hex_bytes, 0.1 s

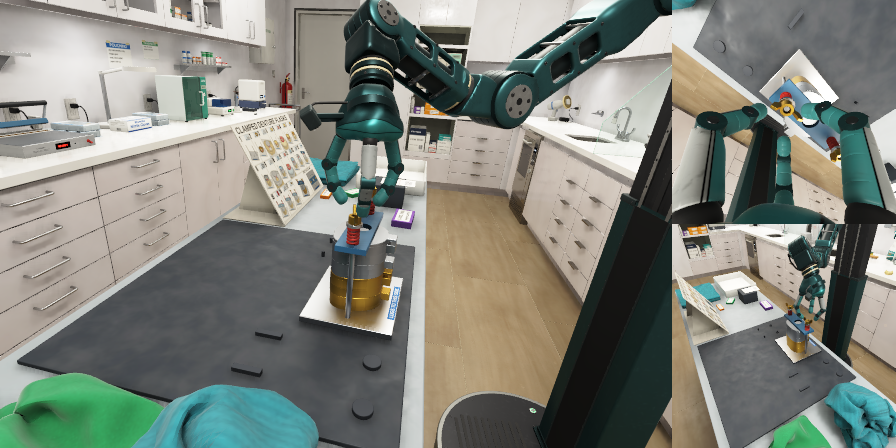R 47 172 524, -1 100 2, -1 -2 100, 47, tips 0 -32 153, 27 16 152, -27 16 152. Base. Camera 1287, 2 38 93, 100 -5 0

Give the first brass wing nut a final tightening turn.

7D27FF7AE80B808800AF4800800800800800800800800800800800800
